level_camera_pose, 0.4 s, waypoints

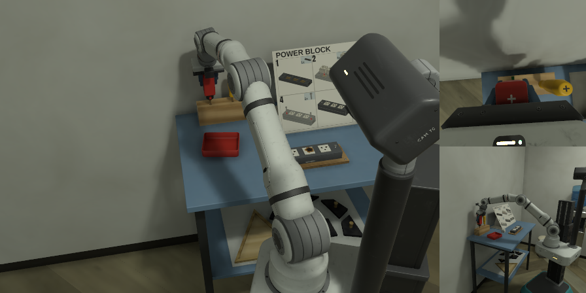R -89 793 1394, -5 91 40, 99 -1 15, 42. Base. Camera 958, -4 62 78, 100 6 0
R478698598495591540599499515042 B500500500

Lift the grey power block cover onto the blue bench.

R478698598494591540599499515058
